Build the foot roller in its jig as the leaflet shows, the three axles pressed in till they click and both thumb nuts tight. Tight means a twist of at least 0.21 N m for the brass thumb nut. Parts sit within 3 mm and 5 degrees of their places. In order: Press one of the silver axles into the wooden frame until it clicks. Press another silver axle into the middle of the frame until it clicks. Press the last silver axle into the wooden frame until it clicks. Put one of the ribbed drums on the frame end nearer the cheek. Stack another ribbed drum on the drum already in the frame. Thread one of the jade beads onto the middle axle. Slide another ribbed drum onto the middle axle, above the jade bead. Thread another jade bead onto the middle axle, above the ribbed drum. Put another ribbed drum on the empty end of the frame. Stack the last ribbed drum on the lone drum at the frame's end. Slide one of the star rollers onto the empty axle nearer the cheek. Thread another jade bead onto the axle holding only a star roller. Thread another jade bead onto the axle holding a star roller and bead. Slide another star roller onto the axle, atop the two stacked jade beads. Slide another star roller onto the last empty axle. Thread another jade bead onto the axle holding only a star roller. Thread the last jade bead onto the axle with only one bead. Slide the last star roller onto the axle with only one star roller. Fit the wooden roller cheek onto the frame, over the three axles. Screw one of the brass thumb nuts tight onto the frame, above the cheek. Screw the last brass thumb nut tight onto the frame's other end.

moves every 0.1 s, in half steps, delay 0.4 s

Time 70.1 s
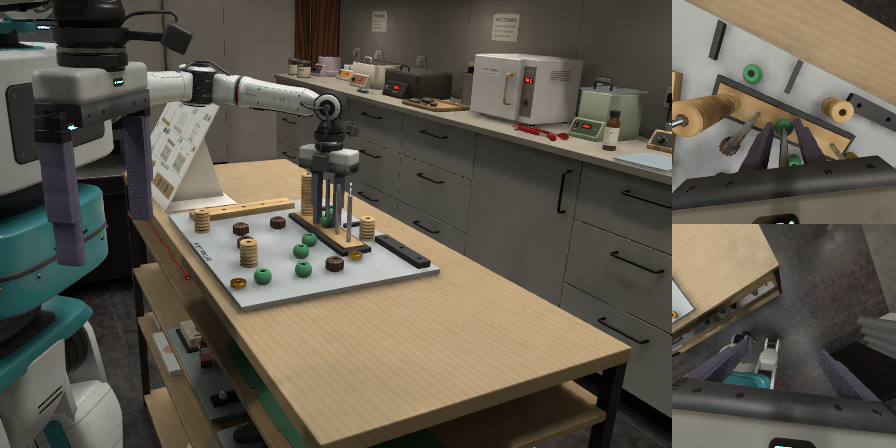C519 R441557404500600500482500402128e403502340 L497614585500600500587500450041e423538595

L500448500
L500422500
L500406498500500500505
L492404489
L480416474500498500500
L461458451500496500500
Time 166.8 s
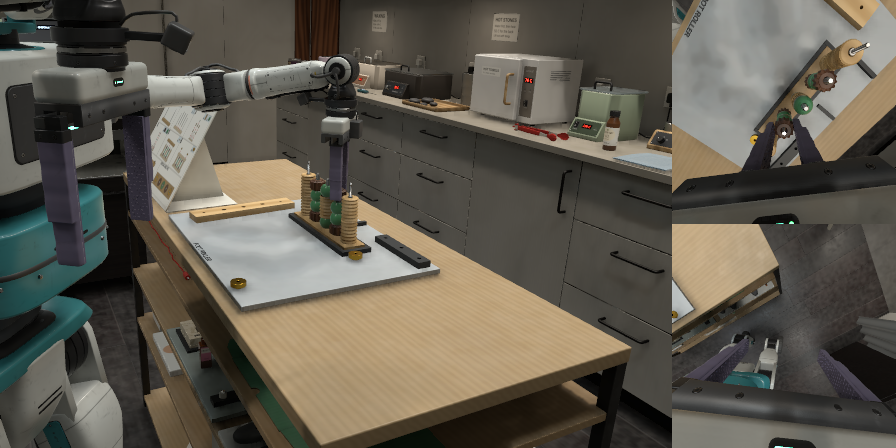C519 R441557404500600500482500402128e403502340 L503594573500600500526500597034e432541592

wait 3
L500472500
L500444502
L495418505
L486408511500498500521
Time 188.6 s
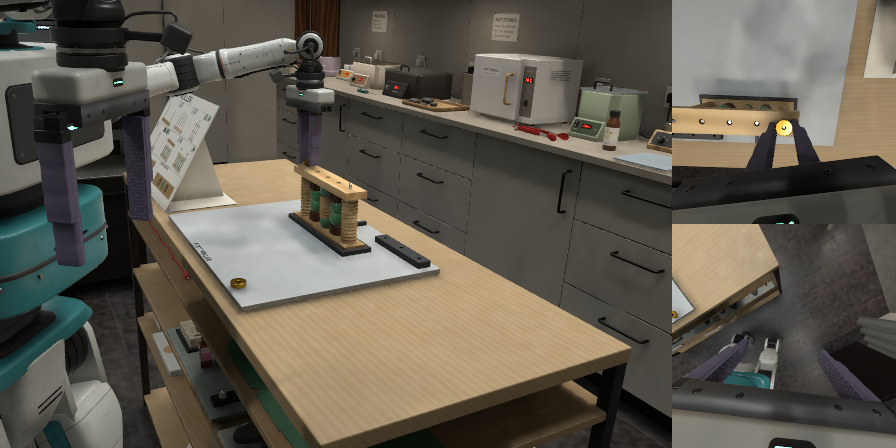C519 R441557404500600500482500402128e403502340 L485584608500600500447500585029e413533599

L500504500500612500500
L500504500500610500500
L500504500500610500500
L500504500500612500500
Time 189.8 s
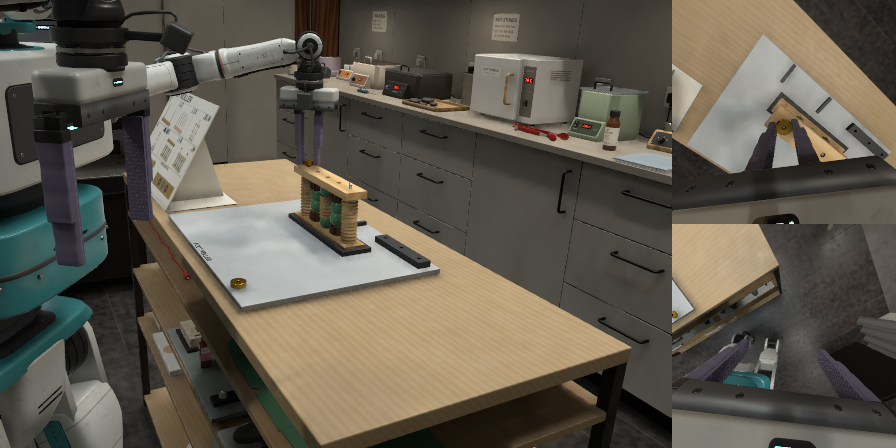C519 R441557404500600500482500402128e403502340 L485584608500600500594500465029e412533599

L500504500500524500500
hold
hold
L500500500
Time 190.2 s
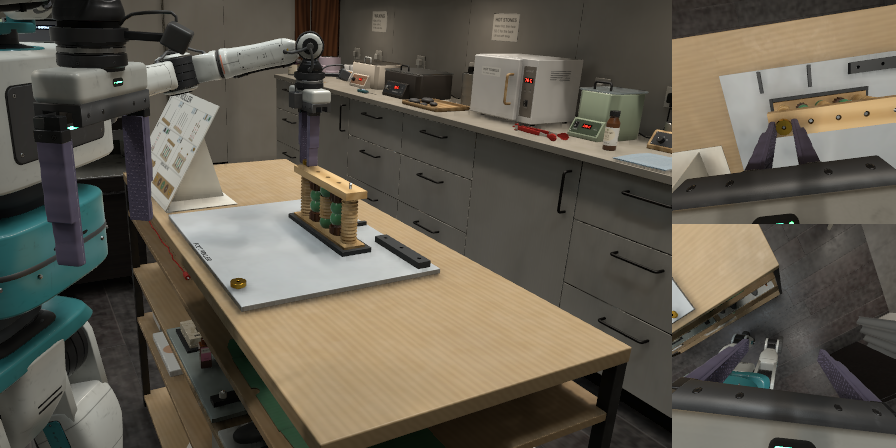C519 R441557404500600500482500402128e403502340 L485584608500600500533500406029e412533599

hold
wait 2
L500502500500496500510
L500504500500486500508
L500504500500450500500
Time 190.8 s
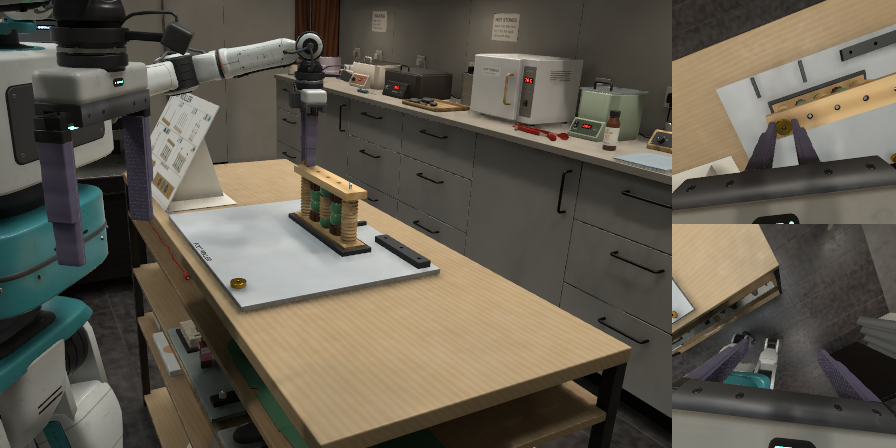C519 R441557404500600500482500402128e403502340 L485584608500600500529500404029e412533599

L500502500500412500500
L500500500500394500500
L500498500500392500500
L500500500500392500500
L500500500500392500500
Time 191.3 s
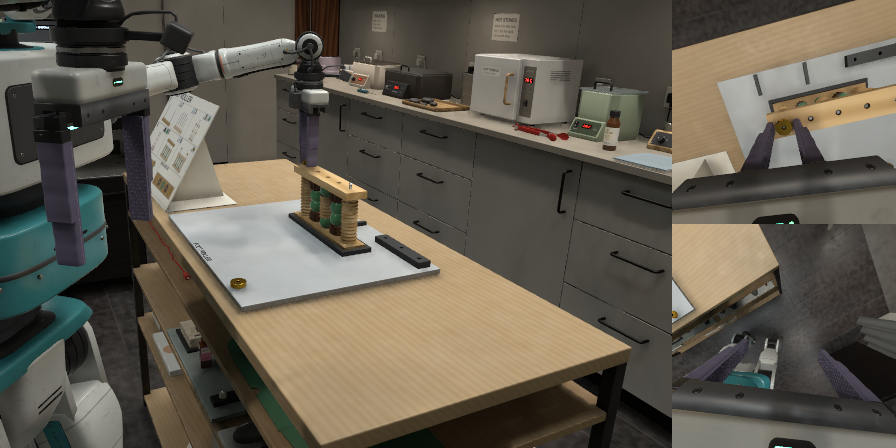C519 R441557404500600500482500402128e403502340 L485584608500600500545500411039e412533599

L500500500500392500500
L500500500500390500500
L500500500500390500500
L500498500500392500500
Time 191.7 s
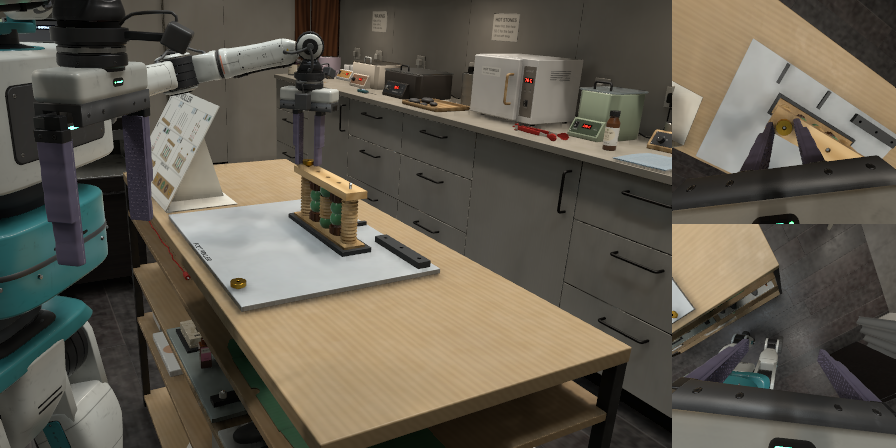C519 R441557404500600500482500402128e403502340 L485584608500600500596500471037e412533599

L500500500500392498500
L500500500500392498500
L500500500500392500500
L500500500500392500500
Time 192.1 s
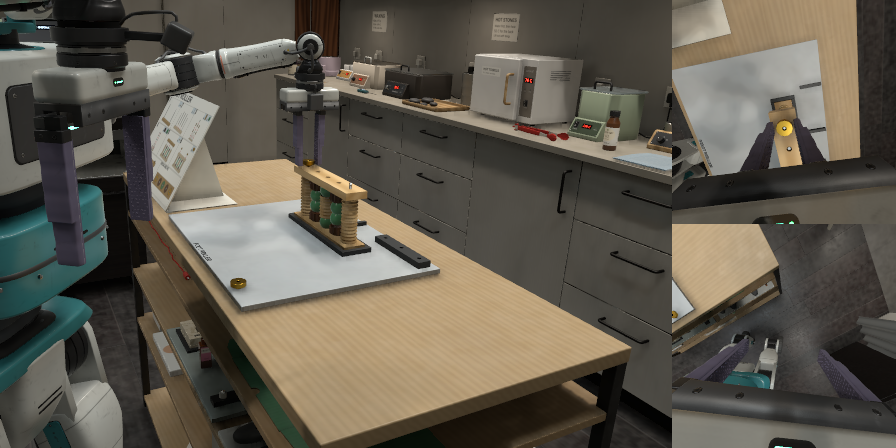C519 R441557404500600500482500402128e403502340 L485584608500600500580500560037e413533599

L500500500500392500500
L500498500500392500500
L500500500500392500500
L500500500500392500500
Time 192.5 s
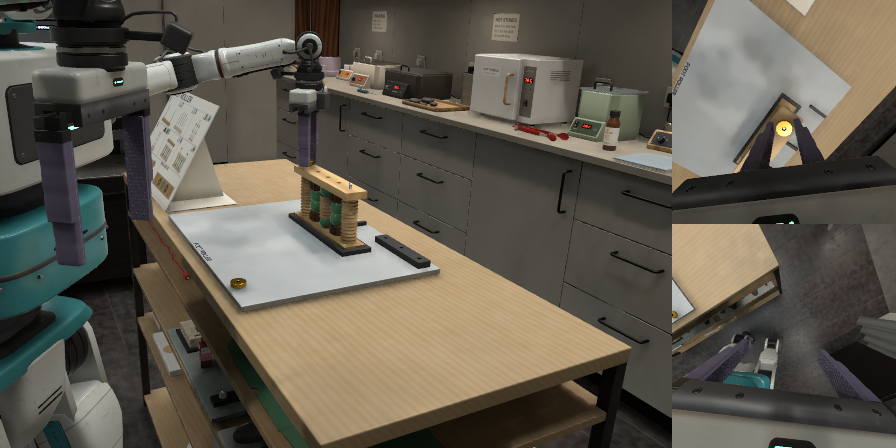C519 R441557404500600500482500402128e403502340 L485584608500600500511500599037e412533599

L500500500500392500500
L500500500500392500500
L500500500500392500500
L500498500500392500500
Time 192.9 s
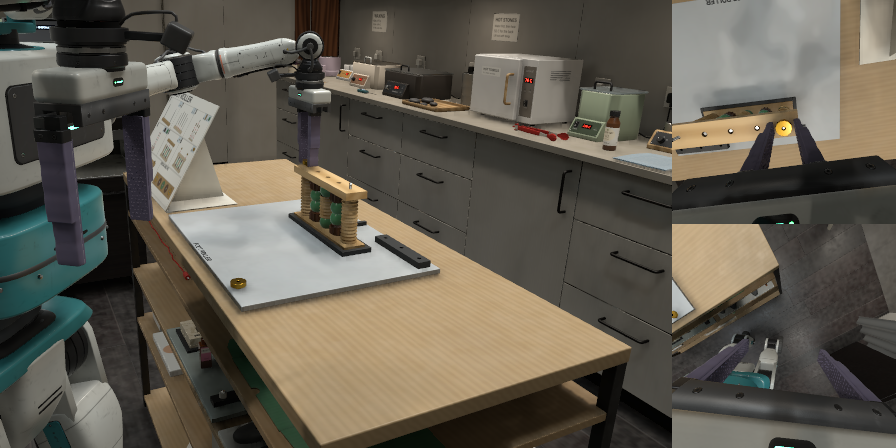C519 R441557404500600500482500402128e403502340 L485584608500600500443500582037e412533599

L500498500500392500500
L500500500500392500500
L500500500500392500500
L500500500500392500500
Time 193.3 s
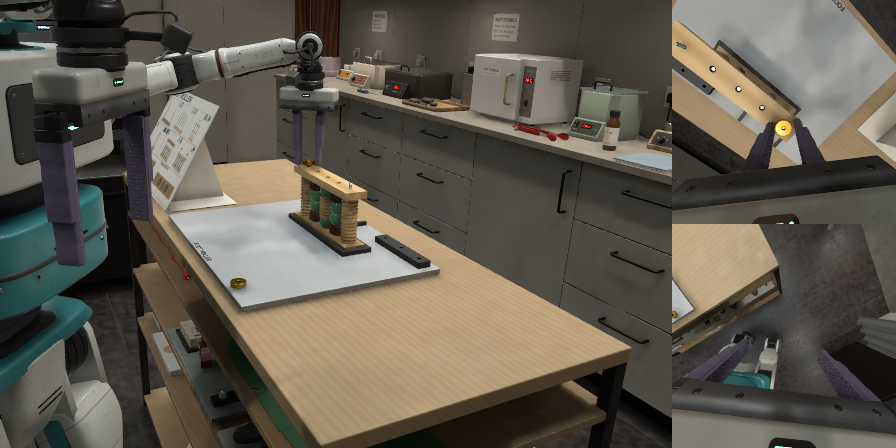C519 R441557404500600500482500402128e403502340 L485584608500600500400500504037e412533599

L500500500500392500500
L500500500500398500463
L500500500500432500500
L500500500500478500500
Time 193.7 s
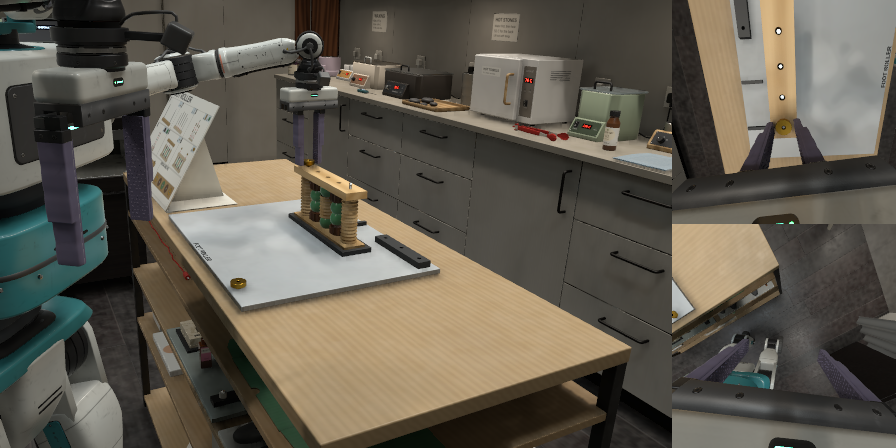C519 R441557404500600500482500402128e403502340 L485584608500600500422500438037e412533599

L500500500498538500500
L500500500500586500500
L500500500500608500500
L500500500500610500500
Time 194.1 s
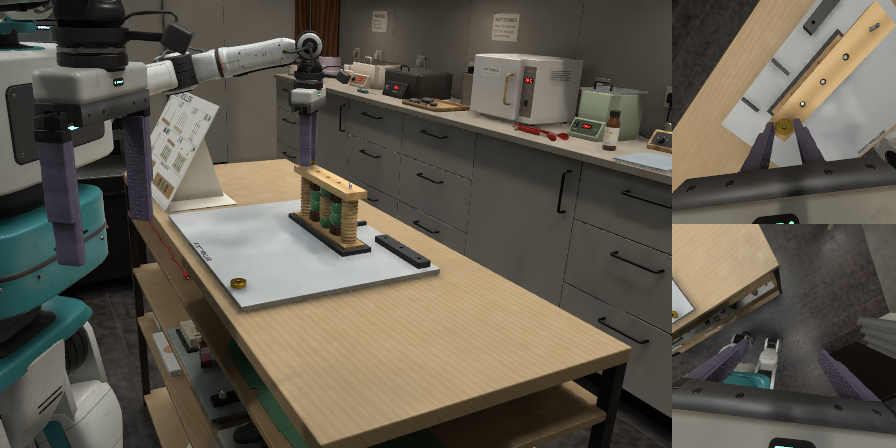C519 R441557404500600500482500402128e403502340 L485584608500600500480500402037e412532599

L500500498500610500500
L500500498500610500500
L500500498500610500500
L500500498500610500500
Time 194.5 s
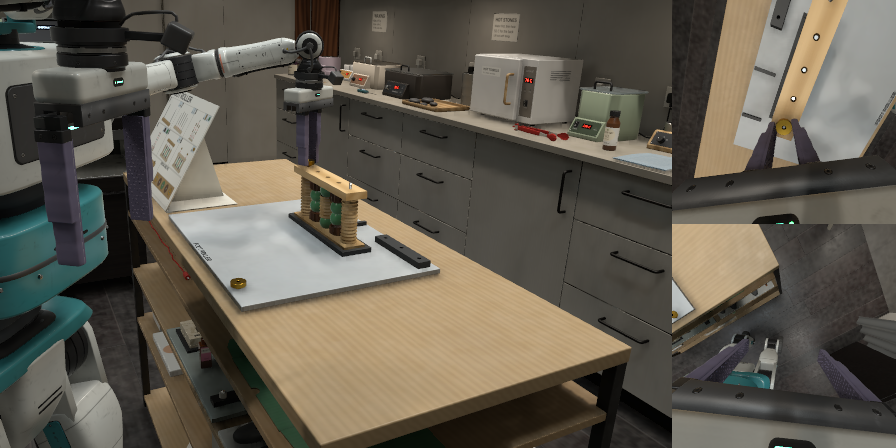C519 R441557404500600500482500402128e403502340 L485584608500600500434500425029e412532599

L500500498500610500500
L500500498500610500500
L500500498500610502500
L500500500500610502500
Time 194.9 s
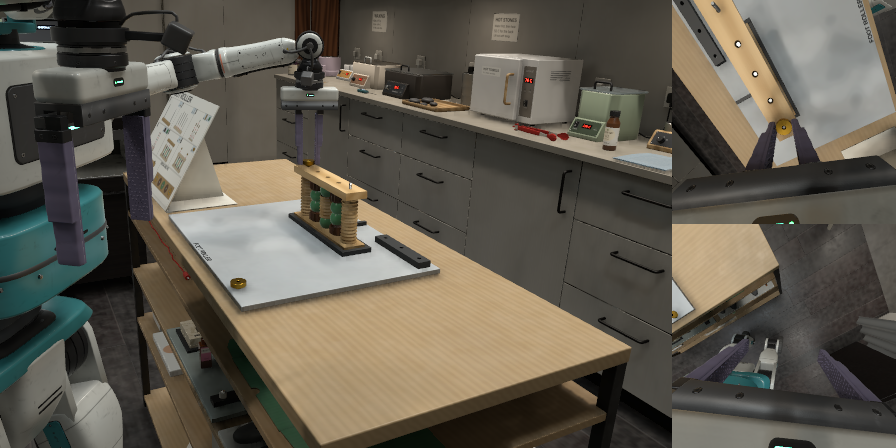C519 R441557404500600500482500402128e403502340 L485584608500600500400500498029e412532599

L498500498500610500500
L498500498500610500500
L498500500500610500500
L498500500500610502500
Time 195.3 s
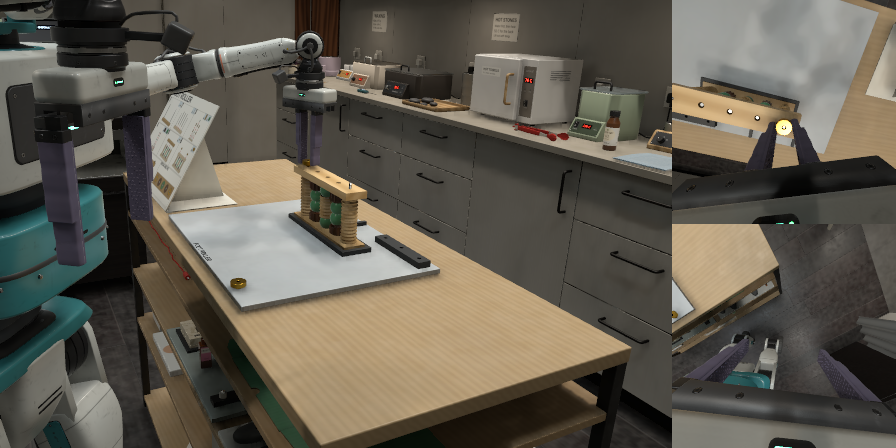C519 R441557404500600500482500402128e403502340 L485584608500600500439500579029e413533599

L498500500500610502500
L498500500500610500500
L498500500500610500500
L498500500500610500500
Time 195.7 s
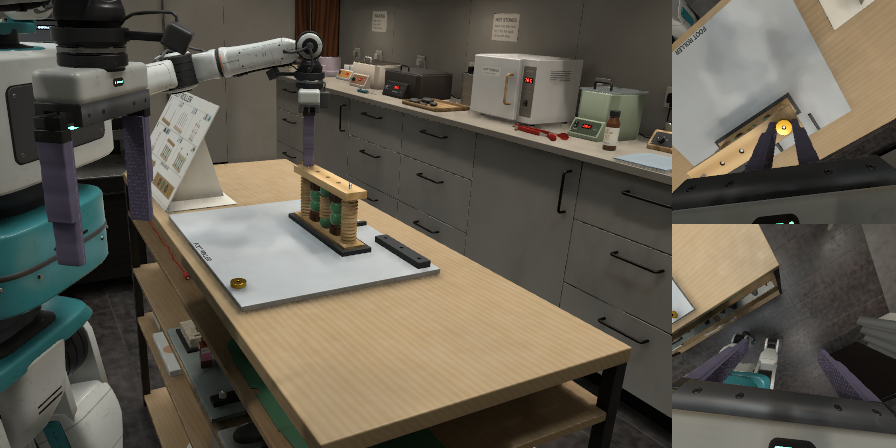C519 R441557404500600500482500402128e403502340 L485584608500600500517500598029e412532599

L498500502500610502500
L498500502500610502500
L498500502500610500500
L498500500500610500500
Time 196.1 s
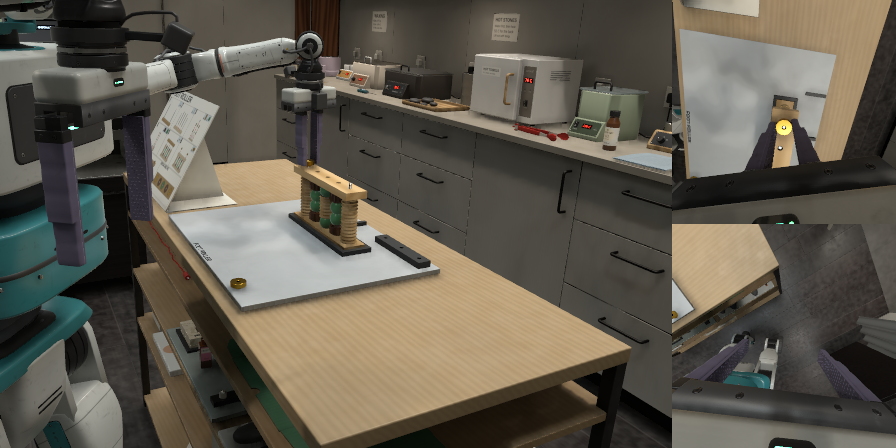C519 R441557404500600500482500402128e403502340 L485584608500600500585500553029e412532599

L500500502500610500500
L500500502500610500500e502506502
L500500500500610500500
L500500500500602500500
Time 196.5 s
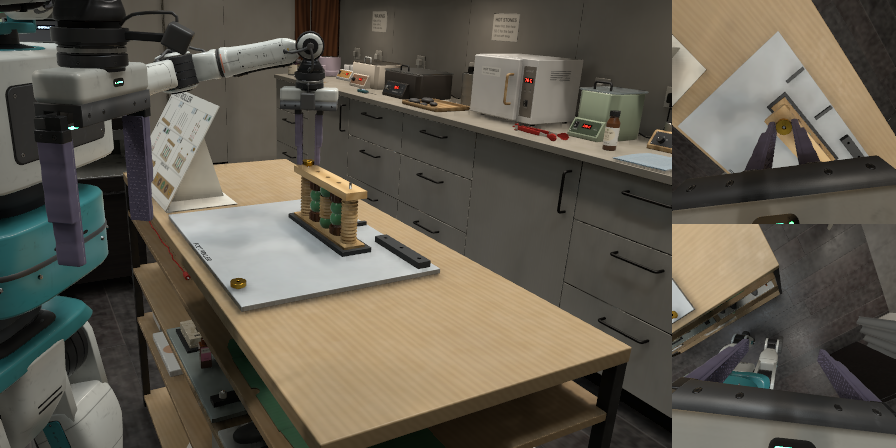C519 R441557404500600500482500402128e403502340 L485584608500600500596500473029e412532599

L500500500500564500500
hold
hold
hold
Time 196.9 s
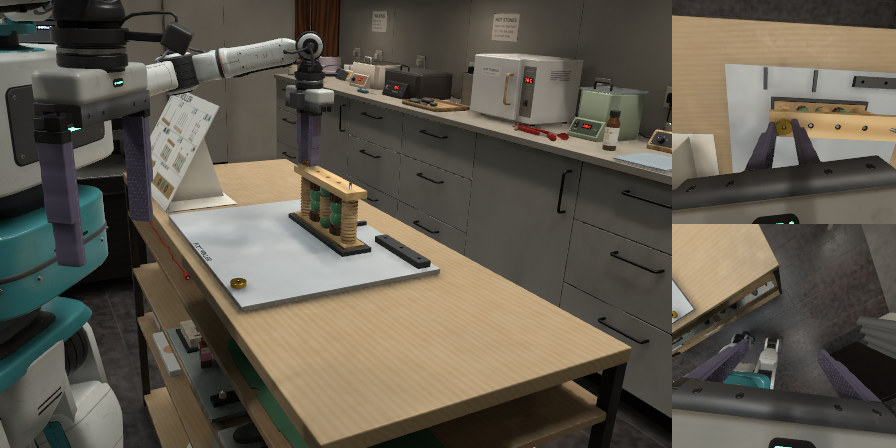C519 R441557404500600500482500402128e403503340 L485584608500600500546500411029e412533599

L500500500500496500510
L500500500500486500508
L500500500500450500500
L500500500500412500500
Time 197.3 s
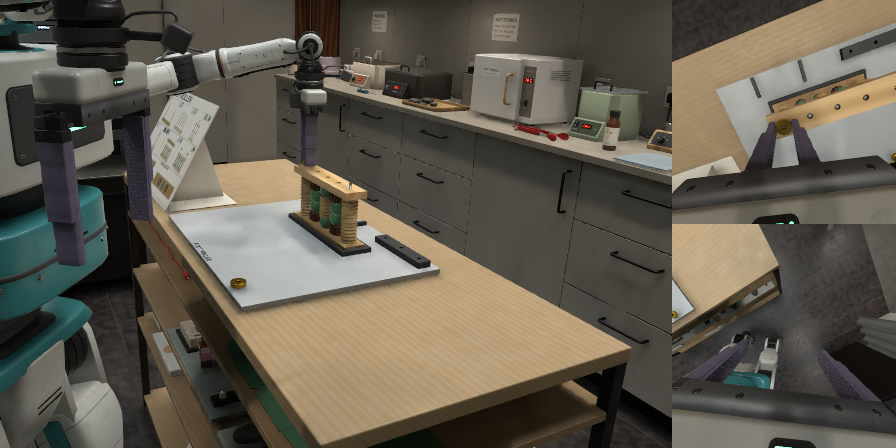C519 R441557404500600500482500402128e403502340 L485584608500600500528500404029e412533599

L500500500500394500500
L500500500500392500500
L500500500500392500500
L500500500500392500500
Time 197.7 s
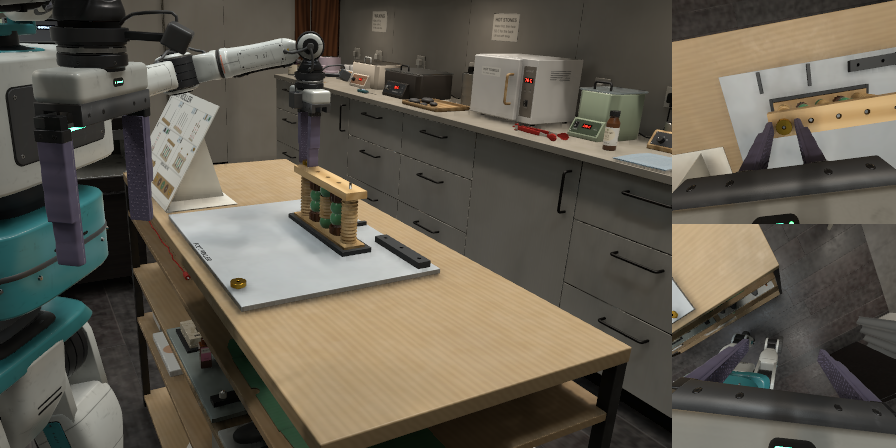C519 R441557404500600500482500402128e403502340 L485584608500600500553500415038e412533599

L500500500500390500500
L500500500500390500500
L500500500500392500500
L500500500500392500500
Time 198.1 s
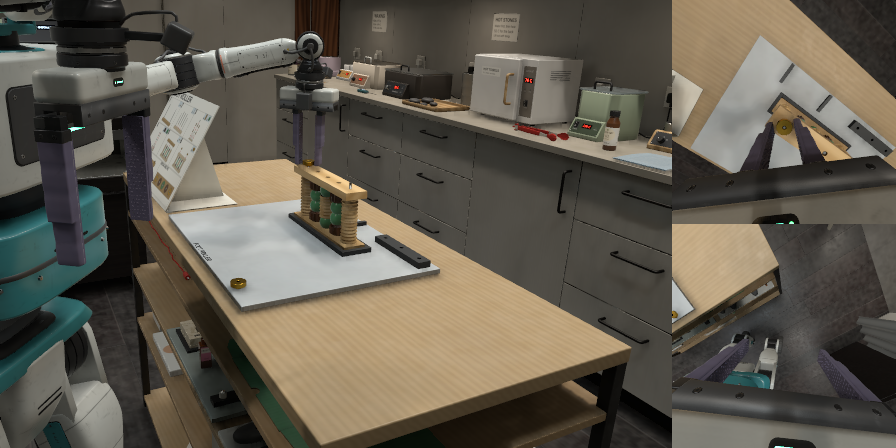C519 R441557404500600500482500402128e403503340 L485584608500600500598500480037e412533599

L500500500500392500500
L500500500500392500500
L500500500500392500500
L500500500502392500500
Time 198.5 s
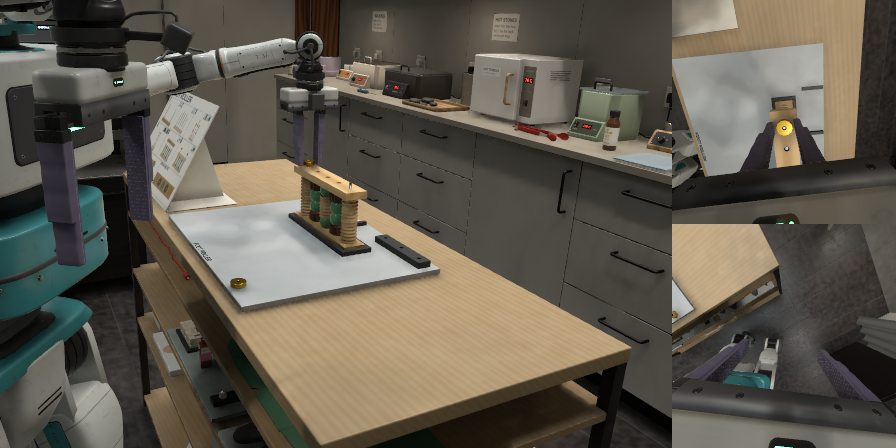C519 R441557404500600500482500402128e403503340 L485584608500600500574500567037e412533599

L500500500502392500500
L500500500500392500500
L500500500500392500500
L502500500500392500500
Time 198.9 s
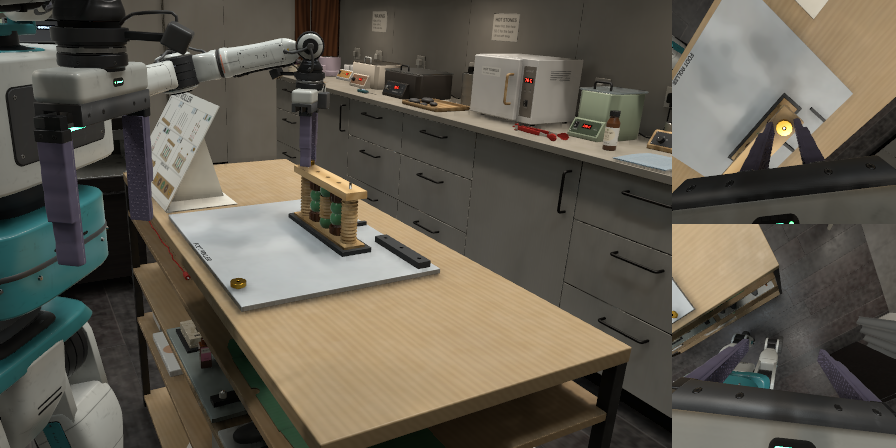C519 R441557404500600500482500402128e403503340 L485584608500600500502500600037e412532599

L502500500500392500500
L500500500500390500500
L500500500500390500500
L500500500500392500500
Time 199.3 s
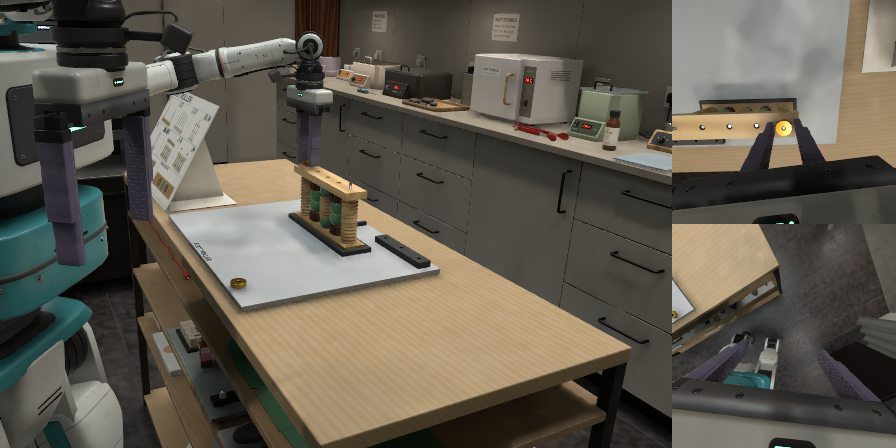C519 R441557404500600500482500402128e403503340 L485584608500600500428500570037e412533599

L500500500500392500500
L500500500500392500500
L500500500500392500500
L500500500500392500500
